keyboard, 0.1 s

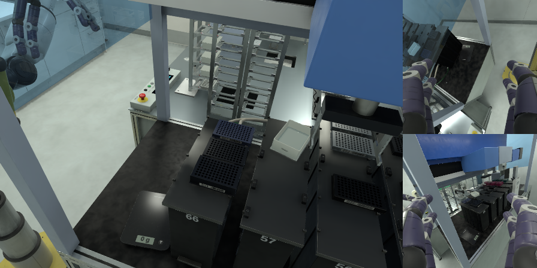R -415 278 254, 87 7 49, 47 18 -86, 202, tips 29 -117 235, 29 116 235, -29 116 235, -29 -116 235. L -447 367 871, 38 73 -57, -91 40 -10, 202, tips 30 117 235, 29 -117 234, -29 -117 234, -29 117 234. Camera 902, 3 66 75, 100 -5 0

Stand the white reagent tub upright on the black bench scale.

R> r5
